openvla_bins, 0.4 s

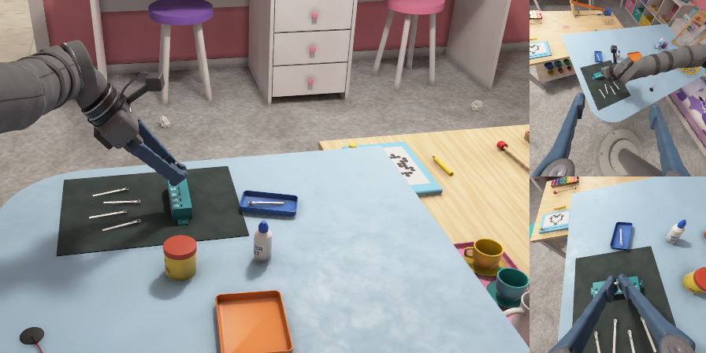R -152 -5 1124, 58 62 53, 21 52 -83, 3. L -432 -294 1022, 58 81 10, -38 38 -84, 124. Camera 656, 2 -85 -52

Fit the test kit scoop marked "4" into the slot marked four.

128 130 129 128 128 128 0 128 128 128 128 128 128 255
